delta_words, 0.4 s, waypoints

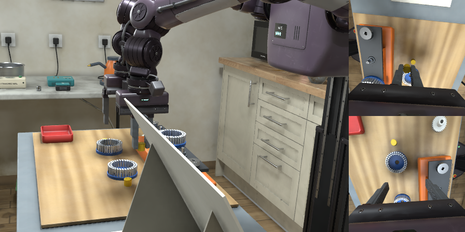R -120 317 1177, -1 100 0, 95 1 32, 92. L -60 316 969, 1 100 0, -95 1 -32, 17. Base. Camera 435, 1 25 97, 100 -5 0

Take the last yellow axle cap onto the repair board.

R right 62 up 14 near 46 tipright 1 L left 22 down 69 near 36 tipaway 0 close 17 B500500500
